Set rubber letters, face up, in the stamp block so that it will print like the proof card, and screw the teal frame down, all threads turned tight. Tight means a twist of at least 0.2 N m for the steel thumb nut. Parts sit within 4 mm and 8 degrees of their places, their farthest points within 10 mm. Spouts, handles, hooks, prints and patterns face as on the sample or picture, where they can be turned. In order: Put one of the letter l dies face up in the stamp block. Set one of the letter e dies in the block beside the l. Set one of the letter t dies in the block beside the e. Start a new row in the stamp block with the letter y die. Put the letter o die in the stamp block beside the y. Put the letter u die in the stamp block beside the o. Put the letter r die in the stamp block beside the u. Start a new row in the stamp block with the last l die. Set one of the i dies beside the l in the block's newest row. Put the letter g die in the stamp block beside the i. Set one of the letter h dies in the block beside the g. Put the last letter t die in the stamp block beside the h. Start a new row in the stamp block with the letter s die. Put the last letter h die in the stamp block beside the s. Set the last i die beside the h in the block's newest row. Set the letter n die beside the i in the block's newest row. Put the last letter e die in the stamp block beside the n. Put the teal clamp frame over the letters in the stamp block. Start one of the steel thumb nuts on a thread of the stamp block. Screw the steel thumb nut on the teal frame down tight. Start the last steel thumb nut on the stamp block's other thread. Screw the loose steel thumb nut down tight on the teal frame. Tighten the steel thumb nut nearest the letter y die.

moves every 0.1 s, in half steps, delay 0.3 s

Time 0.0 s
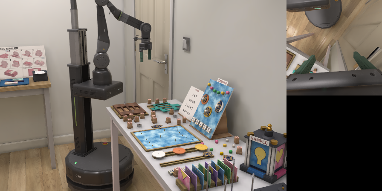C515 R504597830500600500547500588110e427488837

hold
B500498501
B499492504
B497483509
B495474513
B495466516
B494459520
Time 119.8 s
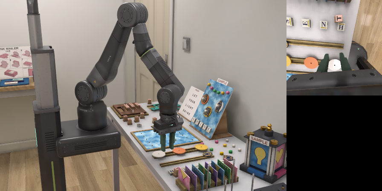C515 R527641543499600501414500449030e490509588

R515520456
R506518481
R500512496
hold
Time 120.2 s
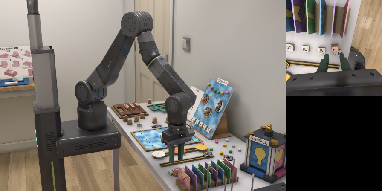C515 R532645529500600500415500447030e494516578

hold
hold
hold
hold
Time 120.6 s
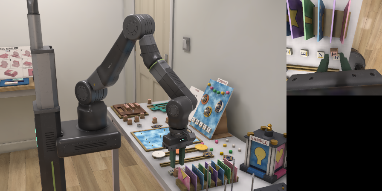C515 R532646528500600500415500448030e495517577

R497498504
R498498505
hold
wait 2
R498506501
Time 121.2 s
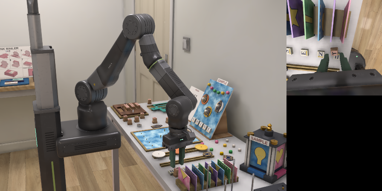C515 R532646529500600500415500448030e495517578

R498512501
R497520499
R497526499
R498522501
R499514503
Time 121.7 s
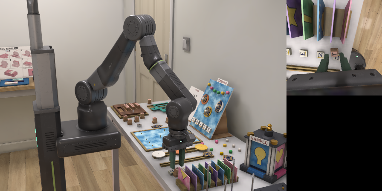C515 R532649529500600500415500448030e496519577

R499506503
hold
hold
R498498501500500500470
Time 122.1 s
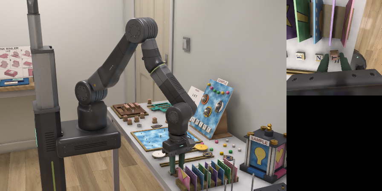C515 R532652529500600500415500448030e498521575

hold
hold
hold
hold
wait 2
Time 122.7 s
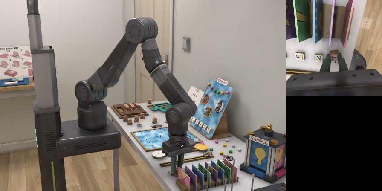C515 R532652529500600500415500448019e498521575

hold
R498488501
R498476501
R499456503
R498440505
R492440523500502500500
R484450547
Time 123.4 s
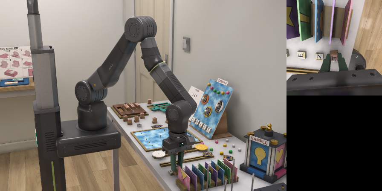C515 R532646529500600500415500448019e496518577

R476468579500502500500
R466484602
R462494616501504502500
R461496621
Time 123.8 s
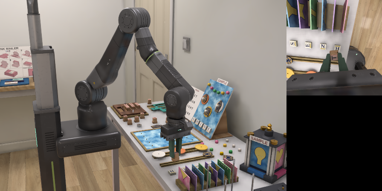C515 R528637542500600500414500449019e489509586

R462498623502504499500
R460498624502504499500
R460500624
R462500625500504500500
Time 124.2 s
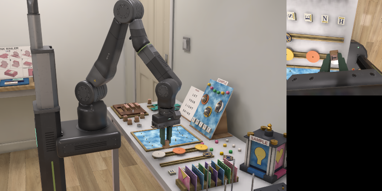C515 R519636568500600500413500451019e483501601

R462498625
R460498624503504501500
R460500624503504501500
R462500623
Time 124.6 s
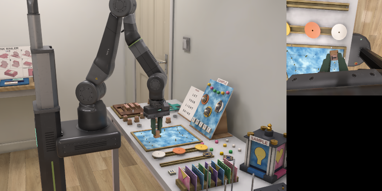C515 R511636595500600499411500454019e476495616

R462498625502504499500
R462498625
R462500625503504501500
R462500625
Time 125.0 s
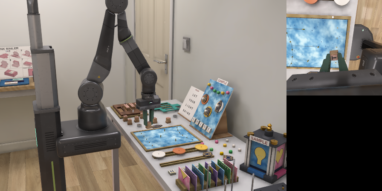C515 R502636622500600499410500456019e468492629

R462500625503504501500
R462500625
R462498625501504502500
R463498626501504502500
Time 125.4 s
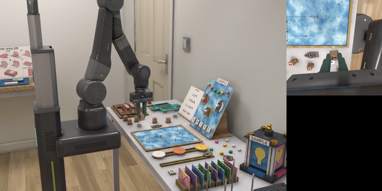C515 R495636645500600499409500458019e460492640

R463500626
R463500626503504501500
R463500626
R462498627503504501500
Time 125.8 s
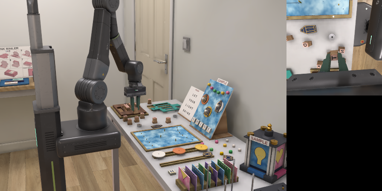C515 R486636672500600499408500460019e454493651

R462498627
R462500625501504502500
R465502621
R467504616501504502500
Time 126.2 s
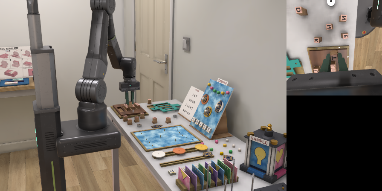C515 R478636699500600500407500463019e449496664

R472510592
R482516564
R491516534502500499500
R498512513
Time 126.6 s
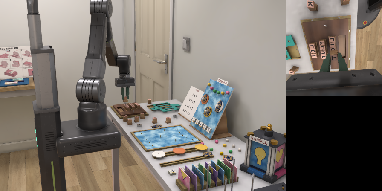C515 R470637723500600499406499466019e446502677

R500506500
hold
hold
hold
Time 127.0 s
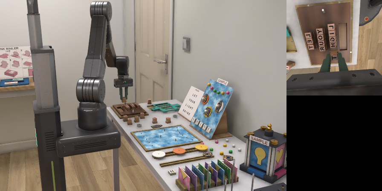C515 R469640728500600500406500466019e445505681

hold
hold
R500500496
hold
hold
R501498497
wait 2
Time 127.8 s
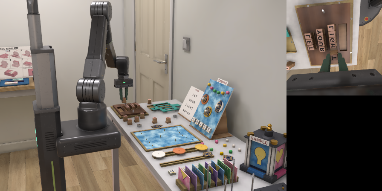C515 R469640727500600500406500466019e445505681

R502504499
R502510499
R502516499
R501522497
R501522497
R503518496
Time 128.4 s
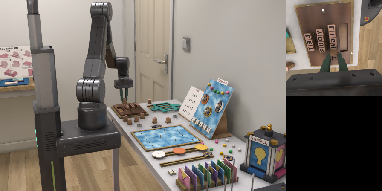C515 R469643728500600500406500466019e446506682

R503516496
R500516496
R499514498
R500512500
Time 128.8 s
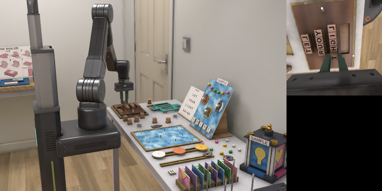C515 R470647727500600500406500466019e447509686

R499510498
R501506497
hold
hold
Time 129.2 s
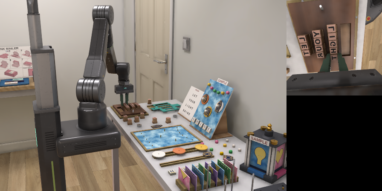C515 R470650727500600500406500466019e447510688

R501502497500502500510
R501502497500502500505
hold
hold
R499498498
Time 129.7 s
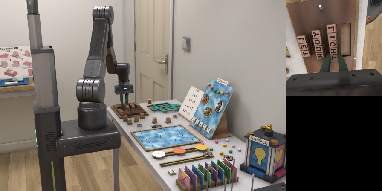C515 R470650727500600500406500466030e447510688

hold
R499496498
R499490498
R499482498
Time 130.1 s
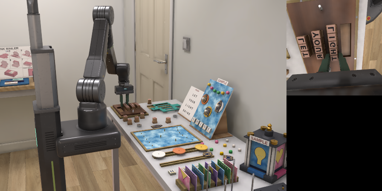C515 R470650727500600500406500466024e447511688

R501472497
R506466494500498500506
R516464487
R533470469500498500500
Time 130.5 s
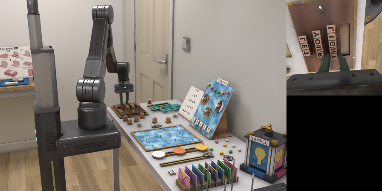C515 R470647727500600500406500466024e447508686

R556480447500494500500
R575490432500492500500
R587498421500492500500
R592500417500492500500
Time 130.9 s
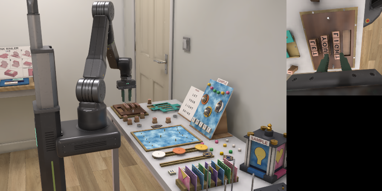C515 R479640719500600500407500463030e450504678

R593500416500490500500
R593500416499490498500
R593500416499492498500
R593500416499492498500
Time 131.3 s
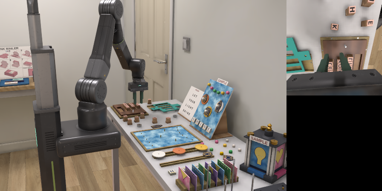C515 R499640701499600500410499457030e462502671

R595500415499490498500
R592502417499490498500
R585504422499492498500
R571510434499494498500
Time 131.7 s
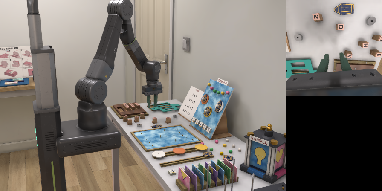C515 R517640685499600500413500451030e474503663

R550518453500494500500
R529520473
R510516490
R502510499
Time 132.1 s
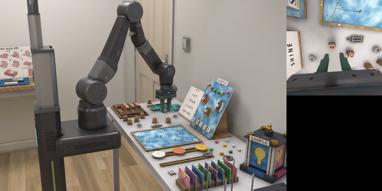C515 R533643671499600501415499447030e486506657

R500504500499500498500
hold
hold
hold
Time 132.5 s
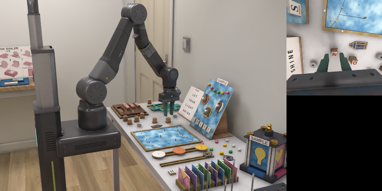C515 R535646670500600500416500446030e488508658

hold
R496498500
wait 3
R497502499
R497508499
